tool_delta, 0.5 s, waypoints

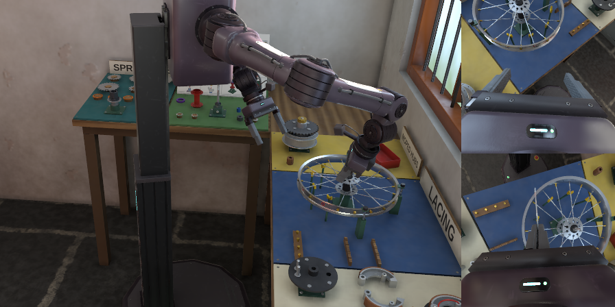R 348 772 1224, -29 90 32, 33 -22 92, 1. L 165 776 1474, 45 76 -47, -72 0 -69, 110. Base. Camera 952, 2 50 87, 100 -4 0

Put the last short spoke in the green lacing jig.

R497529519525512436499 L500500500500500500500 B500500500
